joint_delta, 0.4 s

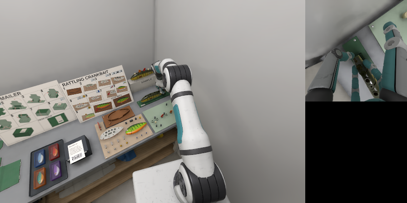R joints 4 59 64 -21 53 -99, 760 -122 53, 7 -29 -95, -28 91 -30, 31, tips 0 -21 145, 97 -32 141, 18 19 146, -17 17 146, -97 -31 141. Torso joints 699. Base. Camera 19 167 814, 63 -16 -76, -25 -97 0

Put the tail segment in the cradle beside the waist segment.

R494505491478512509485t500500500i500500500m496500499r504500499l499500500 B500500500
